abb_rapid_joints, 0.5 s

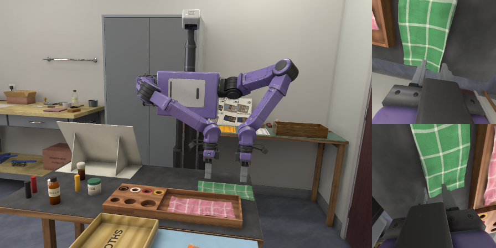R joints 89 -17 60 81 -73 -72 29, 352 160 56, 10 0 -99, 99 3 10, 38. L joints 132 53 2 129 -104 -38 -6, 348 321 56, 10 0 -99, -99 -3 -10, 38. Torso joints 830. Base. Camera 1502 260 533, -96 -18 -20, -19 98 3
T_ROB_R: MoveAbsJ [88.6,-17.2,60.3,80.6,-72.8,-72.4,29.0], vmax, fine, tool0;
T_ROB_R: g_MoveTo 38.2;
T_ROB_L: MoveAbsJ [131.9,52.6,2.1,129.1,-104.1,-38.2,-6.3], vmax, fine, tool0;
T_ROB_L: g_MoveTo 38.4;
Set_torso [830.4];
Set_base [0.0,0.0,0.0];

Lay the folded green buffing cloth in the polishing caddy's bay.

T_ROB_R: MoveAbsJ [86.5,-17.4,60.8,80.3,-74.2,-73.3,30.0], vmax, fine, tool0;
T_ROB_L: MoveAbsJ [131.0,53.7,1.4,129.7,-106.7,-38.8,-4.6], vmax, fine, tool0;
